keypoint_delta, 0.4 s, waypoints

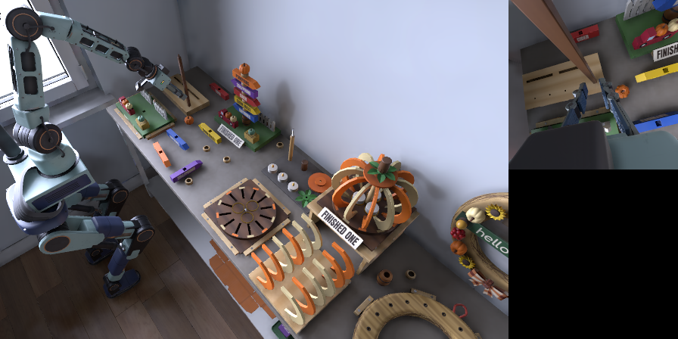R -338 940 1179, 41 84 34, 63 1 -78, 30. Base. Camera 1053, -1 78 62, 100 1 0

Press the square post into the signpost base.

R504507504500500500500500500 B500500500
